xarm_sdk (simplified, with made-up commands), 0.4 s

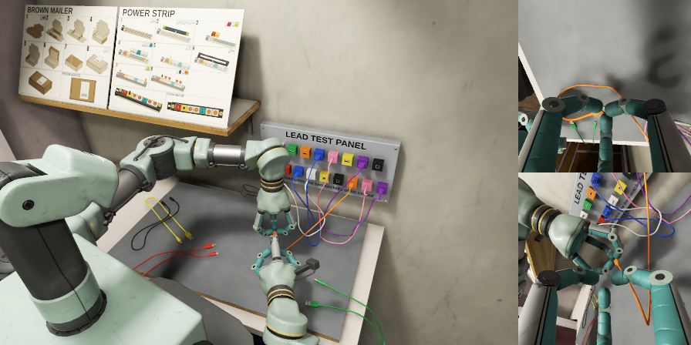R 469 8 143, 79 62 -6, -5 -4 -100, 19, tips 0 -17 133, 15 9 133, -16 9 133. L 540 52 110, -7 -6 -100, 79 61 -9, 8, tips 0 9 130, 13 -4 132, -12 -4 132. Base. Camera -53 -350 799, 66 50 -56, 57 -82 -6
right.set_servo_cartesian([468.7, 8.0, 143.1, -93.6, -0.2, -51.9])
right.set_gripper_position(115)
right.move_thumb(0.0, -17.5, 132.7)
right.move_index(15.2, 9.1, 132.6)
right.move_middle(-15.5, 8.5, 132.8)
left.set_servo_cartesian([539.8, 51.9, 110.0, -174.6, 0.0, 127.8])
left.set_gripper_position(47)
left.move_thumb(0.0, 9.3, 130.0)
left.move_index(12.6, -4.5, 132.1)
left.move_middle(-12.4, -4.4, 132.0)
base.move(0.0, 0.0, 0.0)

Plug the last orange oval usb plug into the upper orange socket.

right.set_servo_cartesian([511.2, 31.4, 118.9, -86.9, -0.3, -51.4])
right.set_gripper_position(113)
right.move_thumb(0.0, -17.4, 132.7)
right.move_index(15.2, 9.1, 133.2)
right.move_middle(-14.6, 8.5, 132.0)
left.set_servo_cartesian([539.9, 51.9, 109.9, -174.6, 0.0, 127.8])
left.set_gripper_position(0)
left.move_thumb(0.0, 8.1, 129.1)
left.move_index(4.4, -2.2, 127.0)
left.move_middle(-4.6, -2.6, 127.1)
base.move(0.2, 0.1, 0.0)
